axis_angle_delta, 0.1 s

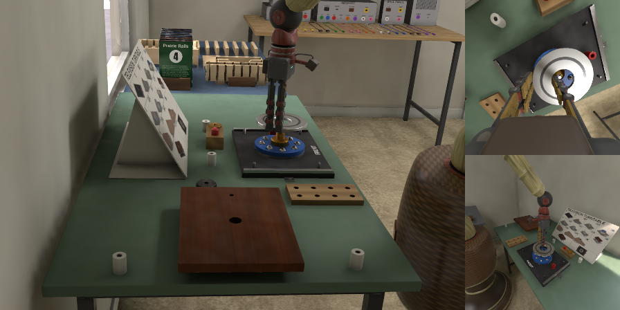R 533 -164 115, 1 -4 -100, -7 -100 4, 44. Base. Camera 302 1187 577, 23 -89 -38, -96 -27 4

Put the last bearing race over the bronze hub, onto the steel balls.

position: 0.1 0.2 0.1; rotation: -1.00 0.03 0.01 0.3; gripper: 3.6
